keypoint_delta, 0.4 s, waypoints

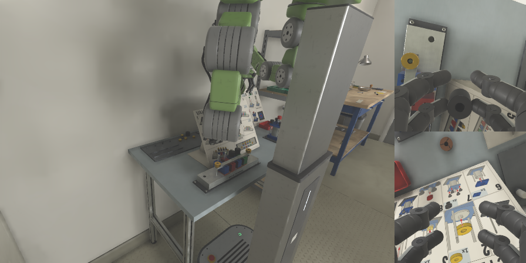R 341 266 1339, 0 100 0, -94 0 -33, 42, tips 19 -29 147, 18 29 147, -18 28 147, -18 -28 147. L 77 370 772, -29 96 2, -73 -23 65, 20, tips 19 18 147, 18 -18 146, -18 -20 147, -18 20 147. Base. Camera 551, 2 40 92, 100 -4 0

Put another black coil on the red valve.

R502502502496500499504500501t500500500i500500500m500500500r500500500 L547531521531515474529497458t500500500i500500500m500511496r500489496 B500500500
